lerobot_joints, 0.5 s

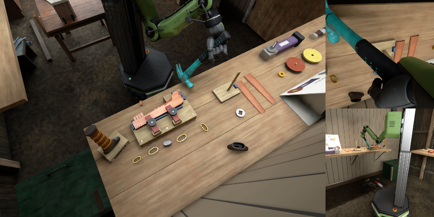R joints 39 24 100 -99 -104, 610 -427 1068, 42 -86 -28, 40 46 -79, 0, tips 36 66 101, 20 38 69, 6 36 70, -9 34 67. Torso joints 703. Base. Camera 603 -944 1623, -18 39 -90, 92 40 -1
{"j1.pos": 38.8, "j2.pos": 24.5, "j3.pos": 99.7, "j4.pos": -99.3, "j5.pos": -103.7, "grip.pos": 0, "thumb_x.pos": 36.3, "thumb_y.pos": 66.4, "thumb_z.pos": 101.1, "index_x.pos": 20.1, "index_y.pos": 37.8, "index_z.pos": 69.1, "middle_x.pos": 5.8, "middle_y.pos": 36.1, "middle_z.pos": 69.7, "ring_x.pos": -8.9, "ring_y.pos": 33.9, "ring_z.pos": 66.5, "t1.pos": 702.7, "forward.pos": 0.0, "left.pos": 0.0, "turn_left.pos": 0.0}

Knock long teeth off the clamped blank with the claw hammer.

{"j1.pos": 38.4, "j2.pos": 30.8, "j3.pos": 103.1, "j4.pos": -101.0, "j5.pos": -86.7, "grip.pos": 0, "thumb_x.pos": 33.3, "thumb_y.pos": 71.4, "thumb_z.pos": 98.0, "index_x.pos": 20.1, "index_y.pos": 46.8, "index_z.pos": 56.1, "middle_x.pos": 5.8, "middle_y.pos": 44.1, "middle_z.pos": 54.7, "ring_x.pos": -7.9, "ring_y.pos": 39.9, "ring_z.pos": 46.5, "t1.pos": 702.9, "forward.pos": 0.0, "left.pos": 0.0, "turn_left.pos": 0.0}
